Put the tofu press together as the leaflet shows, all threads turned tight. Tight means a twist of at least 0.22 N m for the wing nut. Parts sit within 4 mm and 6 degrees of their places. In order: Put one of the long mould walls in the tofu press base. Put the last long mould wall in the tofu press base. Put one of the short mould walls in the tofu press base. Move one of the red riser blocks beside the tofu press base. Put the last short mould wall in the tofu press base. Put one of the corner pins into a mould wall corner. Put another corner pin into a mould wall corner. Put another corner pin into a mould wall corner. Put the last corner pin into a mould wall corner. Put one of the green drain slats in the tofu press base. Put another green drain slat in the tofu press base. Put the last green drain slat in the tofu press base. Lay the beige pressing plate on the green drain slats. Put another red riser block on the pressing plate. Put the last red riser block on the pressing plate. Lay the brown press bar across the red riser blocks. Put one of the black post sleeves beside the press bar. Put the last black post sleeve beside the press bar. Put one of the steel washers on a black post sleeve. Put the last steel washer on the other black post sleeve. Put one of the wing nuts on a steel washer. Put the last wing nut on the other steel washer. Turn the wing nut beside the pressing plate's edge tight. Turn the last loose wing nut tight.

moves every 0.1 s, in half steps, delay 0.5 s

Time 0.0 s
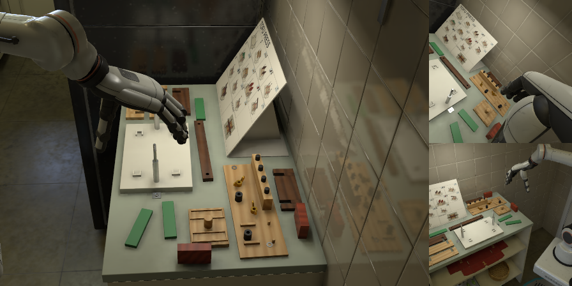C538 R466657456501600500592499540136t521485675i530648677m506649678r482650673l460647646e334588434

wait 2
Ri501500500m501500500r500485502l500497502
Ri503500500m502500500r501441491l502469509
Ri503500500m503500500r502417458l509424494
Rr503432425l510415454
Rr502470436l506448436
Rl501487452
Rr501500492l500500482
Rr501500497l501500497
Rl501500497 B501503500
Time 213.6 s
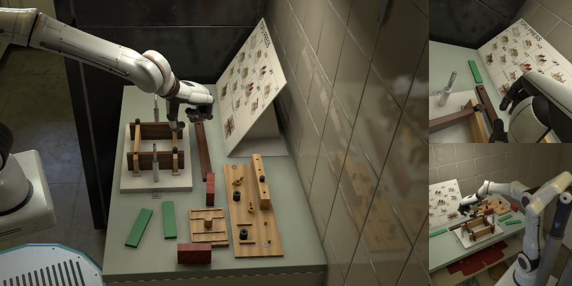C538 R493712536504600504570494571010t525544655i525588657m509562605r486557594l469555585e374616499

R576504432498496498500
R576504432
R578504430498498498500
R576504432498498498500
R574504434500498498500
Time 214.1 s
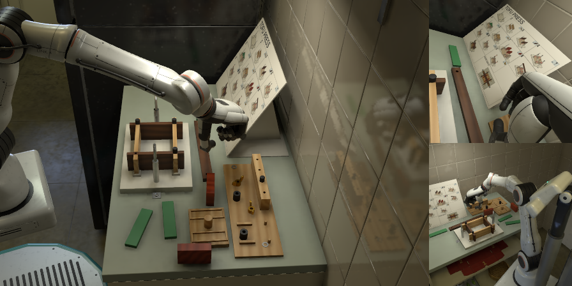C538 R513713519503600504568495574010t525544655i525588657m509562605r486557594l469555585e391621495

R560508448500498498500
R540512464
R520512482
hold
hold
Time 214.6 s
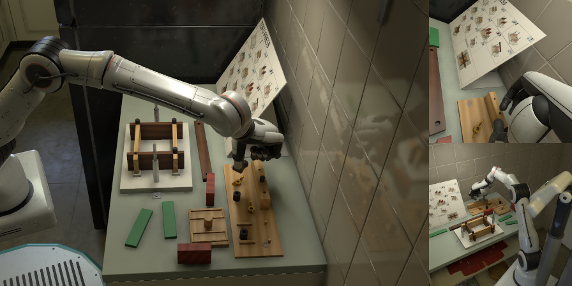C538 R535715500502600503565496576010t525544655i525588657m509562605r486557594l469555585e413635488

hold
hold
hold
R498496504
hold
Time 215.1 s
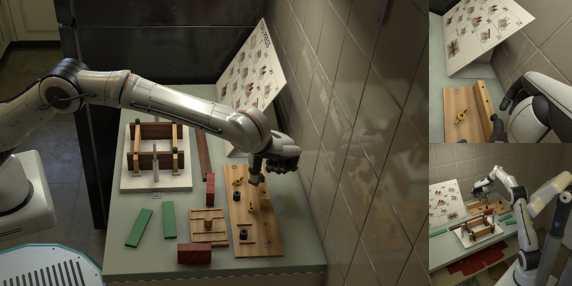C538 R543718493503600503565496576010t525544655i525588657m509562605r486557594l469555585e423645483

hold
hold
R494512500
R492526500
R494528500
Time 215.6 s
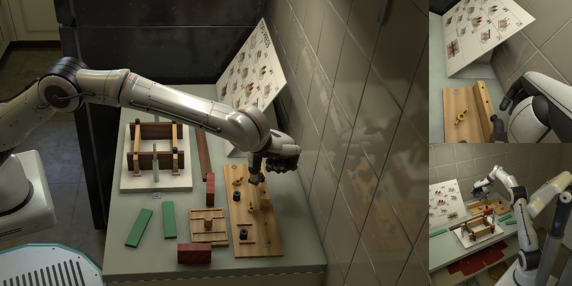C538 R543717494503600503565496576010t525544655i525588657m509562605r486557594l469555585e422644484

R498518500
R498508500
hold
hold
Rt500502500i501497500
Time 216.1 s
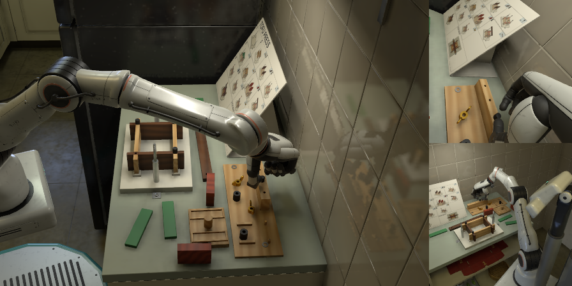C538 R542721494503600503565496576010t525544655i525588657m509562605r486557594l469555585e422644484

Rt500505500i501495500
Ri501495500
Rt500504500i500495500
Rt500503500i500495500
Rt500503500i500495500
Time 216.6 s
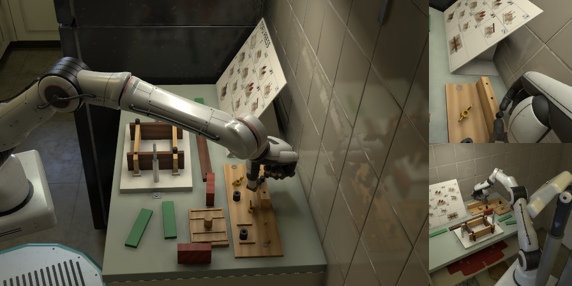C538 R542723494503600503565496576009t525544655i525588657m509562605r486557594l469555585e422644484

Rt500500498i500498498r500500499l501500499
Rt501502497i501497497m500500497r500501497l501501497
Rt501505497i501495497m500499495r500500496l501501496
Ri501496498m500500495r500500496l501501496
Rt500506498i501495498m500500495r500500496l501501496
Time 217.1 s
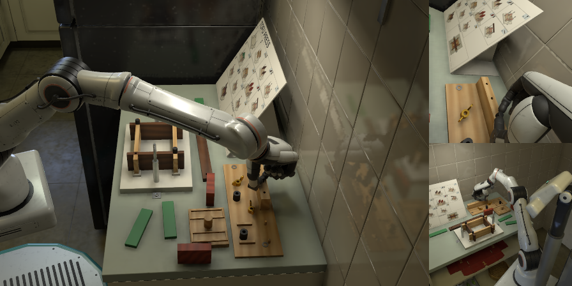C538 R542723494503600503565496576001t525549655i526581657m509562605r486557594l469555585e422644484

Rm500500496r500500496l501501497
Rm500500496r500501496l500501497
Rm500500496r499501496l500500497
R498488502m500500496r499501496l500500497
R498478502m500500496r499501496l500501497
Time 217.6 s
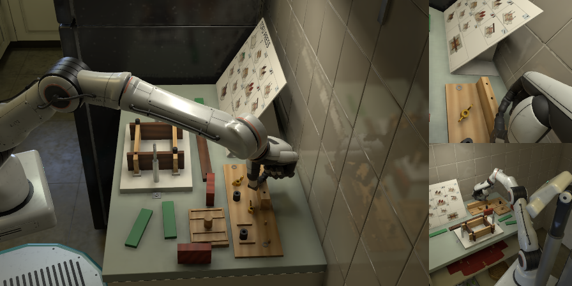C538 R542723494503600503565496576000t525550654i526580656m509562600r486557589l470557580e422644484

R498472500m500501496l500501497
R498472500
R498472500m500502498r500502498l500501499
R498472500
R498472500
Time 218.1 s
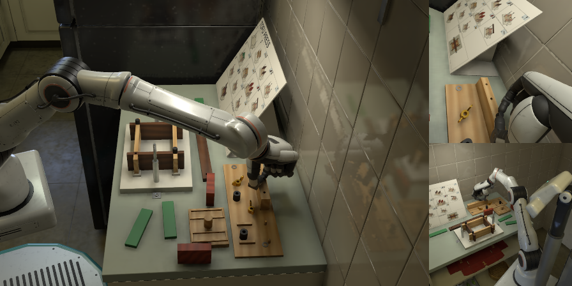C538 R542722494503600503565496576000t524550654i526580656m509562593r486558583l470558575e422644484

R496470502
R484466504500496500500
R468464506500494500500
R438466512500488500500
R412472517500482500500
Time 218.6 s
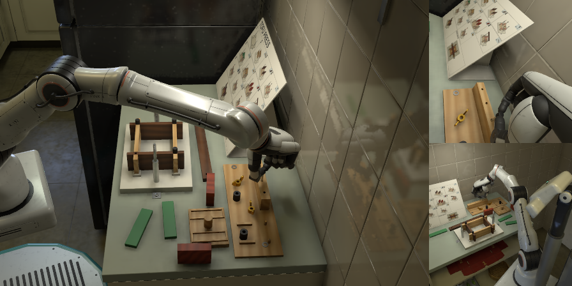C538 R542715494503600503565496576001t524550654i526580656m509564589r486560580l469560572e422644484

R398476521500480502500
R396478521500480502500
R396478521500480502500
R396476519500480504500
R398476519502478504500
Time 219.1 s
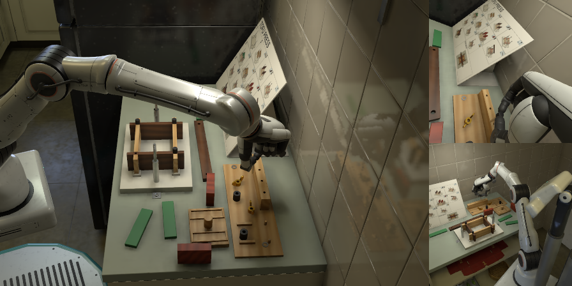C538 R533707496504600503559495581001t524550654i526580656m509564589r486560580l469560572e416638485

R398478519502478504500
R398478519500478504500
R398478521500480504500
R398476521500480504500
R396478521500478504500
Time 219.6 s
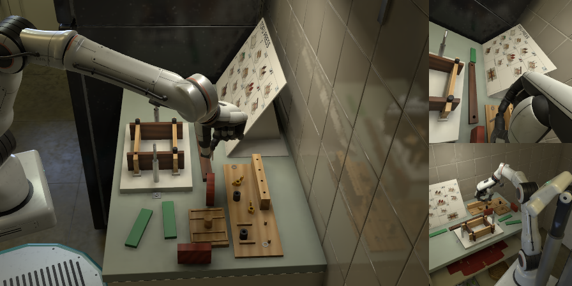C538 R503700501504600504541495591001t524550654i526580656m509564589r486560580l469560572e391621489

R396480521500478504500
R402488519500480506500
R414516517502482506500
R432546514502486504500
R462554506500492504500
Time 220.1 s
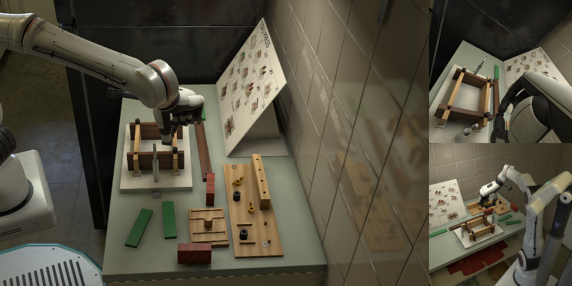C538 R478695506504600504525495597001t524550654i526580656m509564589r486560580l469560572e375616493

R484544502500496504500
R498524500t502505499r500501499
R500508500
hold
hold
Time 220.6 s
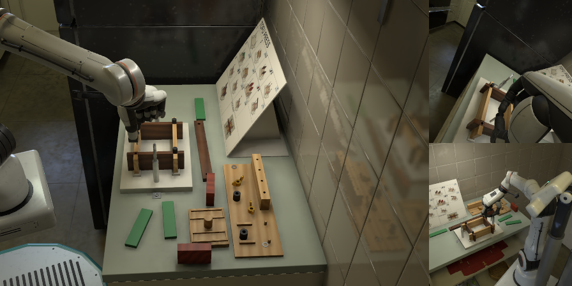C538 R455699511503600504510496599001t524550654i526580656m509564589r486560580l469560572e358614497

hold
hold
R500500498
hold
hold
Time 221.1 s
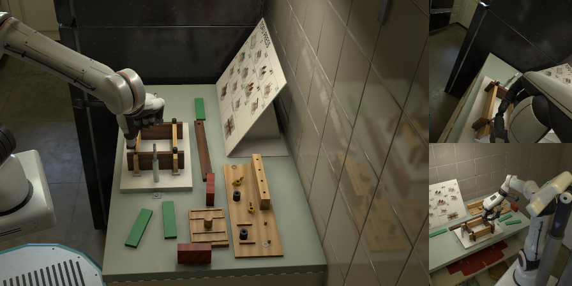C538 R455704511501600504509496599001t525550655i526580656m509564589r486561579l469560572e359614497

hold
R500506500
R500510502
R500510502
R500508500
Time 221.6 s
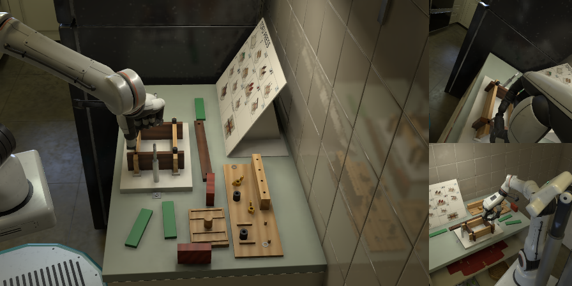C538 R455704510501600504509496599001t525550655i526580656m509564589r486561579l469560572e359614497

R500506500
R500506500
hold
hold
hold
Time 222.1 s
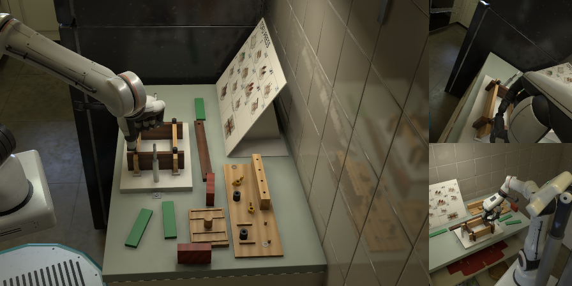C538 R455706511501600504509496600001t525550655i526580656m509564589r486561579l469560572e360614497

R498508498
R498520498
R500526500
R500524500
R498518500
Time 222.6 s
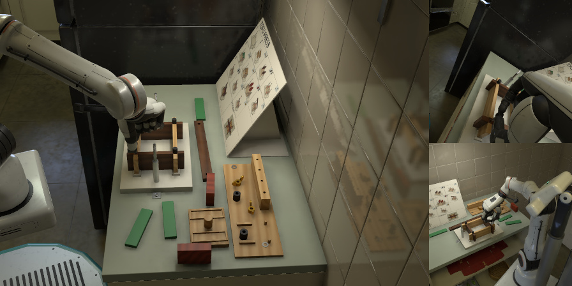C538 R455707511501600504509496600001t525550655i526580656m509564589r486561579l469560572e360614497

R498514500
R500512500
R500512500
R498510500
R498506500
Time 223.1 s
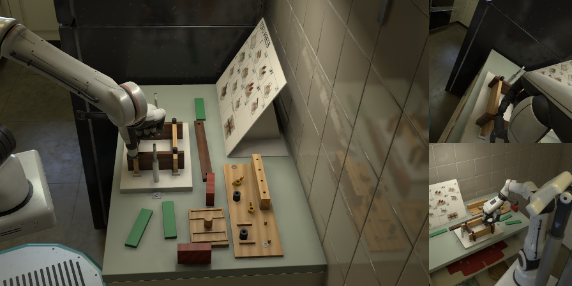C538 R455713510501600504509496600001t525550655i526580656m509564589r486561579l469560572e362614496

hold
hold
Rt500503499i500497499
Rt500499500i500499500
Ri500501500
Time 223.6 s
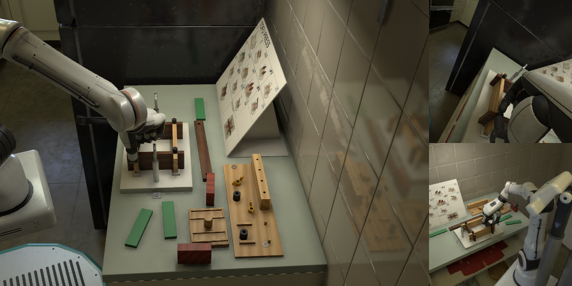C538 R455716511501600504509496599001t525550654i526580656m509564589r486561579l469560572e363615496

Rt500498500i500502500
Rt500498500i500503500
Rt500497500i500503500
Rt500495500i499506500m500498506r500500504l501497503
Rt500495500i499504500m500497510r500498505l500498504
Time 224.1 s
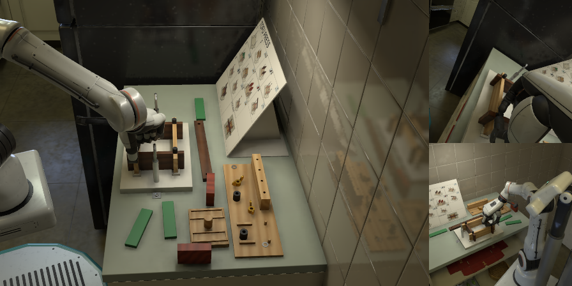C538 R455716511501600504509496600002t525549655i526581657m509564589r486561579l469560572e363614496

Rm500497511r500497510l501497508
Rm499500509l500499505
Rt499499501m499501506r500500505l501500503
Rm500500503r500500503l501500502
Rm500500502r500500503l501500502
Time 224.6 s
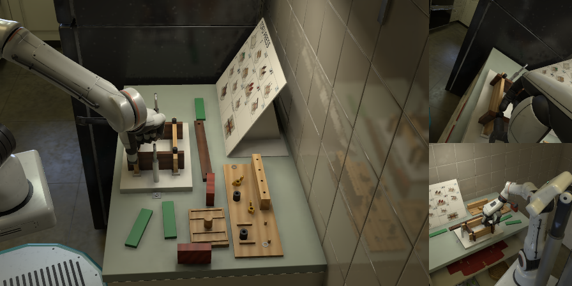C538 R455716511501600504509496600008t525545654i525587657m509563593r486560582l469558574e363615496

Rl500500502
Rr500499502l500500502
R500488500t499493501i499506500
R502468502500502500500t498488502i498510500l501499502
R512460518500512500500t499492500
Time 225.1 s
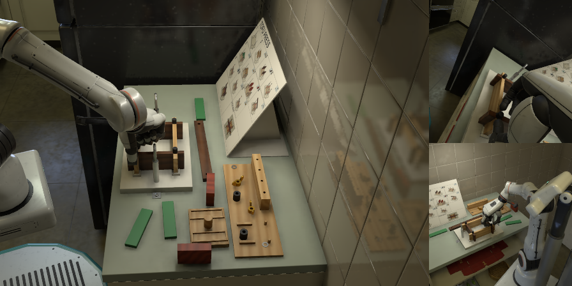C538 R455716511501600504509496599010t524543655i525588657m509561604r486558592l470556582e363614496

R526470544500524500500t500498499
R536480562498534500500t501502499i500501500
R538484568498538500500
R538482568500538498500
R540482566502538498500
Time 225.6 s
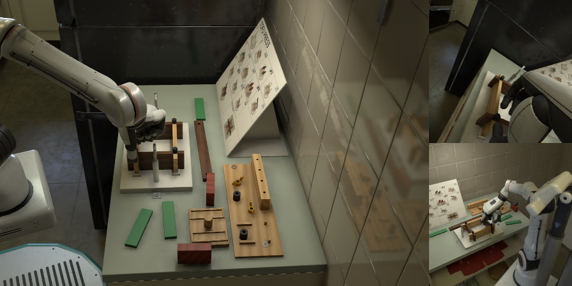C538 R455712511501600504511496599023t523534656i524596657m509562605r486557594l470555584e362614496

R540486568500538498500
R540492566500538496500
R540494568500538496500
R540500566500538496500
R540504566500538496500
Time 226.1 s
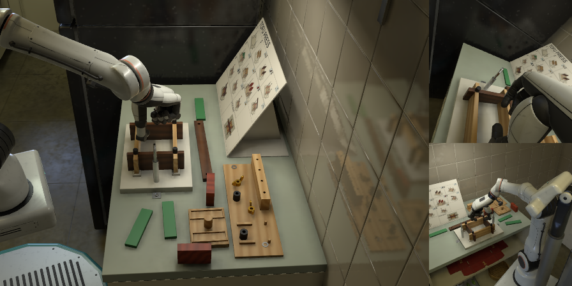C538 R465706528500600502542498591023t524535655i524598657m509562605r486557594l470555585e357614498

R540508566500538498500
R538512564500536498500
R536518562500534496500
R536518558502534496500
R536522558502534498500
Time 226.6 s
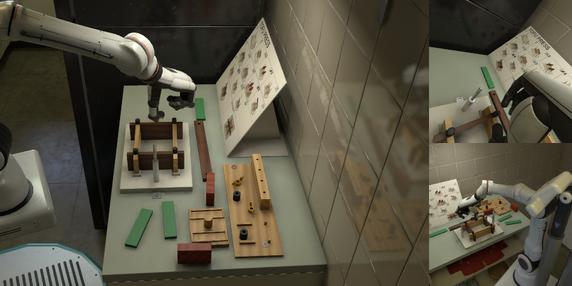C538 R476705547500600500571499570023t524535655i524598657m509562605r486557594l470555585e358614498

R536524558500532498500
R536528562500534498500
R538532562500536498500
R534550556500532498500
R528572546500526498500
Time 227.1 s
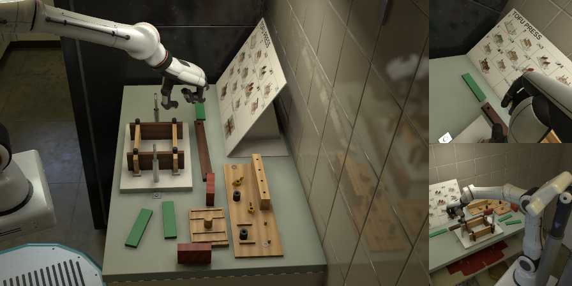C538 R486709564500600501590500543023t524535655i524598657m509562605r486557594l470555585e367615502

R518574528500516498500
R508560512500508498500
R500534500
R498512498
R500500498500500498500
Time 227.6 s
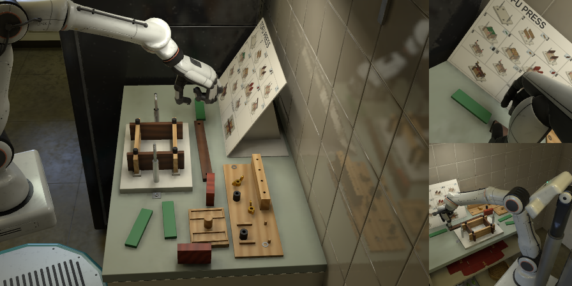C538 R495720580499600501599501514023t524535655i524598657m509562605r486557594l470555585e382619514

R500498498
hold
R500508498
R500520498
R500524496
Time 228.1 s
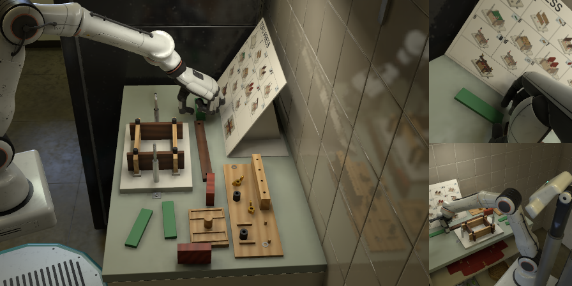C538 R497731583500600501600500509023t524535655i524598657m509562605r486557594l470555585e388623520

R498516496500500498500
R498508498
hold
hold
Rt500502499i500499500
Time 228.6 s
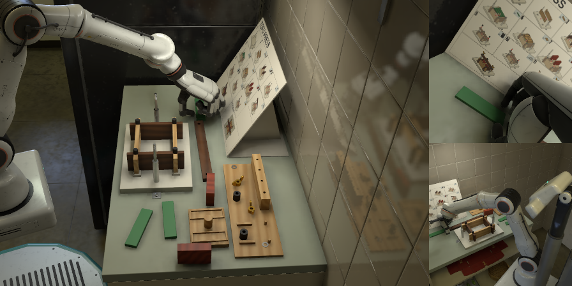C538 R497734583500600500600500509023t524535655i524598657m509562605r486557594l470555585e389623520

Rt500506499i500495500
hold
Ri500496500
Ri500496501
Ri500496501
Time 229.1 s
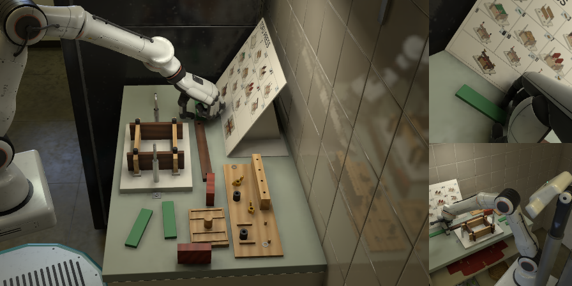C538 R498736583501600501600499509023t524535655i524598656m509562605r486557594l470555585e390624521

Rt501502501i501496501
Rt500499500i500499500
Rt501507497i501493496m500500498r500501498l500501498
Rt501514494i502486493m500500495r500500496l501500496
Rt502519493i503482492r500500496l501501496
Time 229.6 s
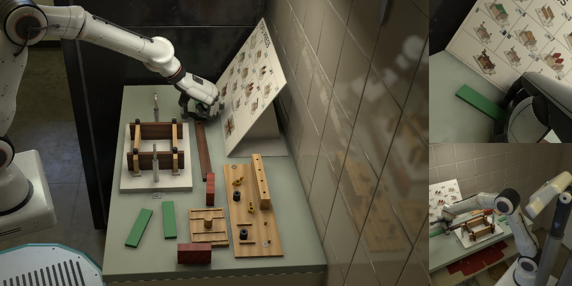C538 R498736583501600501600499509014t524541654i524592656m509561605r486557594l470555585e390624521

Rm500500495r500500496l501501496
Rt502519493i503482492m500500496r500500496l501501496
Rm500500496r500500496
Rm500500496r499501496l500500497
Rm500500496r499501496l500500497
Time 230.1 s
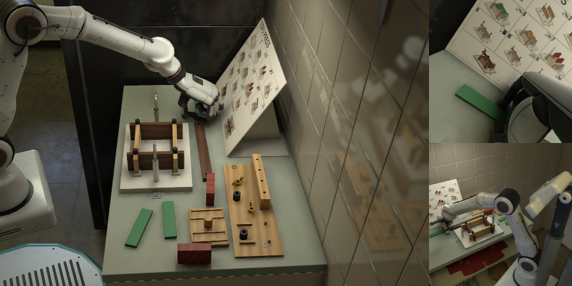C538 R498736583501600500600499509012t524542653i525589655m509562601r486557591l470556582e390624521

R498486496m500500496r499501496l500501497
R500466492498500500500m500501496r500501497l500501497
R502448472492500500500
R506440446484500498500m500502498r500502498l500501498
R508438430478500498500
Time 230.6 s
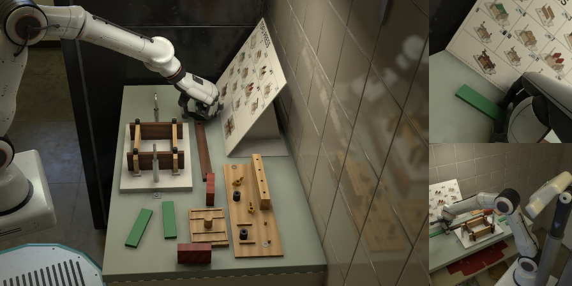C538 R497736583501600500600499509011t524543654i525589656m509562595r486557585l470557576e390624521

R508436424476500498500
R500434420476500500500r499502499l500501500
R492436420476500500500
R480436422476500498500
R466442424476500498500
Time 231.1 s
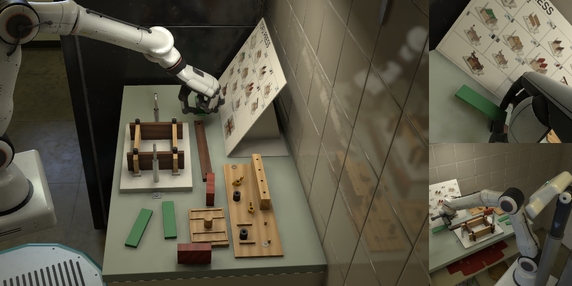C538 R499725574502600492600499509012t524543654i525589656m509563590r486559580l469559572e386622518

R450446428478500500500
R438450434478500500500
R430452438480500500500
R428456440482502500500
R426460438482502500500
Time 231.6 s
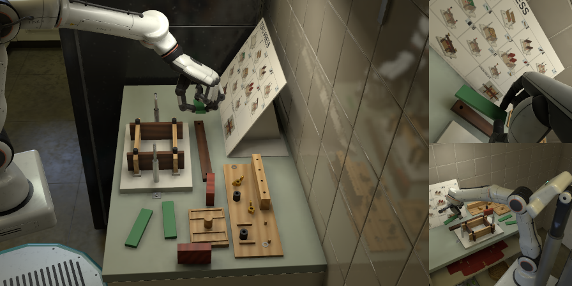C538 R497708553504596472600499509012t524543654i525589656m509564589r485561579l469560572e378618511

R422466438482500500500
R422486440482500502500
R426514442482502502500
R444546454484502502500
R464572470490500502500
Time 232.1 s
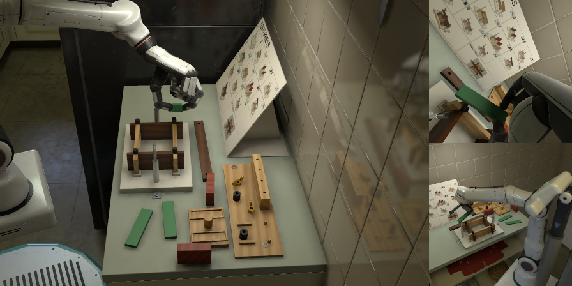C538 R478694532506589455600498509012t524543654i525589656m509564589r485561579l469560572e357614497

R482572484494500502500
R492560492
R498534498
hold
hold
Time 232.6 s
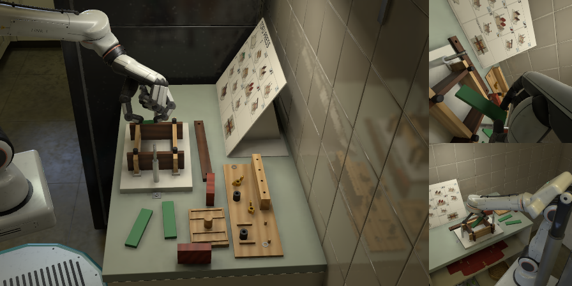C538 R462698519507583444600498509012t524543654i525589656m509564589r485561579l469560572e345616488

hold
hold
R496506500506500498500
R492512500510498498500
R492516498506498498500
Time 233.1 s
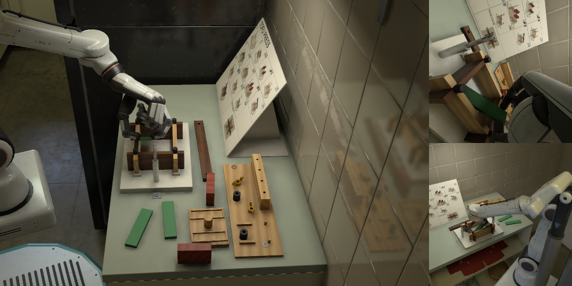C538 R460709518506581442600499509012t524543654i525589656m509564589r485561579l469560572e347615490

R494518496
R496514498
R496510498
R498506500
R500504500
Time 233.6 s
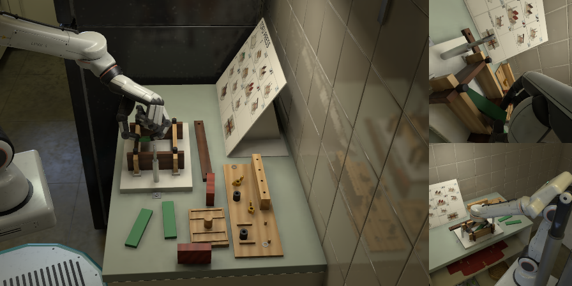C538 R459711518507584446599498510012t524543654i525589656m509564589r485561579l469560572e345616489

hold
hold
Rt501515494i502486494
Rt500505498i501495498
Rt500499500i500501500
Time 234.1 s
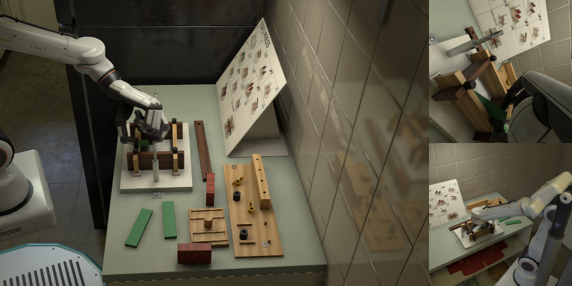C538 R459714518508584446599497510012t524543654i525589656m509564589r485561579l469560572e345616489

Rt500498500
Rt500498500i500502500
Rt500498500i500502500
Rt500497500i500503500
Rm500499502r500499502l500499502
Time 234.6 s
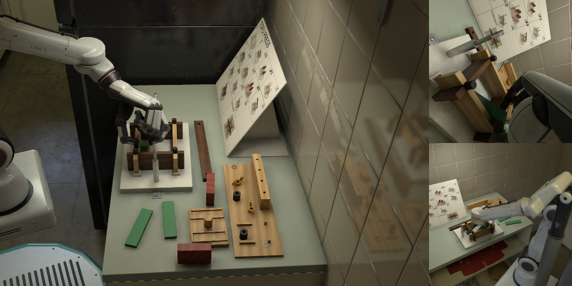C538 R459714518508584446599497510013t524542654i525589656m509564589r485561579l469560572e345615489

Rt500499500
hold
Rm500500501
hold
Rm500500502r500500501l501499501
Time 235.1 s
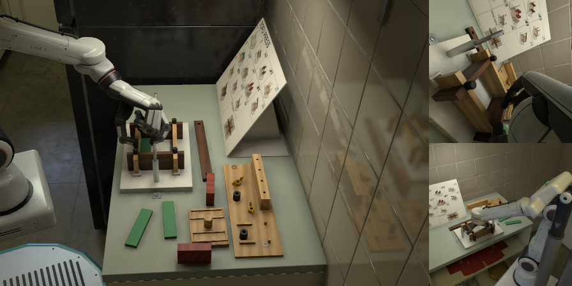C538 R459714518508584446599497510018t524539654i525593656m509564589r485561580l468560572e345616489

Rm500499507r500498506l501498505
Ri500501500m500499508r500498506
R500496498m500500508r500499506l500500504
R498478498m500500506r500498504l501500502
R500456498m500500504r500500503l501500502
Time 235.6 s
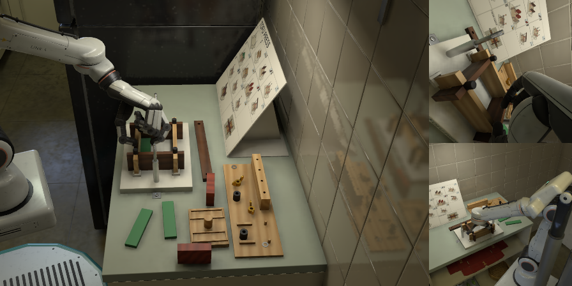C538 R459714518508584446599497510019t524538654i525594656m509563592r486560582l468558574e345616489

R506432494502500500500m500500503r500500503l501500502
R516418484506502502500t499497500i499503500r500500503l500500502
R536424462512506502500l500500502
R554444440516510502500
R558468420520512502500t500499500l501499501
